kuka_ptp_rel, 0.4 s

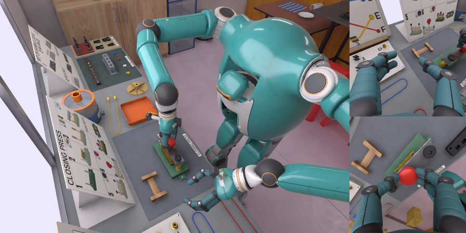R joints 100 33 -86 94 95 -78 -144, 426 5 116, -1 0 -100, -71 -70 1, 32, tips 0 -25 145, 12 23 146, -12 24 147. L joints 40 89 -46 128 -129 25 -54, 476 236 161, 66 -48 -58, -58 -81 0, 45, tips 0 31 146, 12 -31 147, -12 -30 147. Torso joints 480. Base. Camera 672 495 809, -34 -61 -71, -87 49 -1

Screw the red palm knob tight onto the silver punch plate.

R: PTP_REL {A1 0.54, A2 -0.04, A3 -0.97, A4 0.10, A5 0.50, A6 0.79, A7 33.59}
R: GRIP(16.9)
